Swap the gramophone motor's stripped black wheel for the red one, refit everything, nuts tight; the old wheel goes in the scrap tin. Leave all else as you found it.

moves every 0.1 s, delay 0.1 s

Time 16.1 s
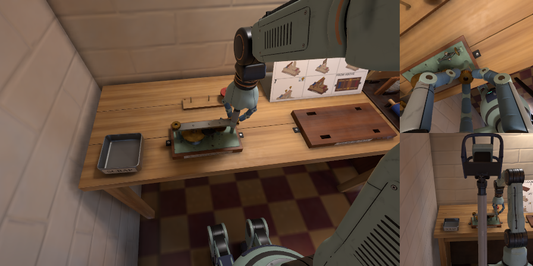C555 R531615345500600500579500439023t500479646i517510645m484509646e548508272

R500500500500445500500t500509496i490493495m513493493
R500499500500446500500t500510496i489492494m515492492
R500499500500445500500t500511496i488492494
R500500500501445500500
R499500500501446500500
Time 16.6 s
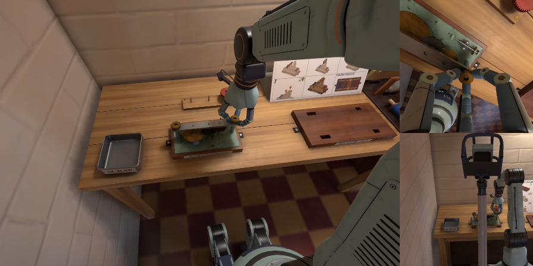C555 R531615345500600500593500536022t500480646i517511645m484509646e548508272

R499499500500446499500
R500500500500446499500
R500500499500445500500
R500499499500446500500
R500500499500446500500i487491493
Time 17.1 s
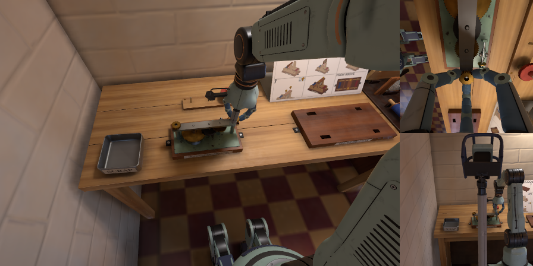C555 R531615345500600500527500596022t500481646i517511645m484510646e548508272

R500500499500445500500
R500500499500445500500
R500500499500445499500
R500500499501445499500
R500500499500445500500
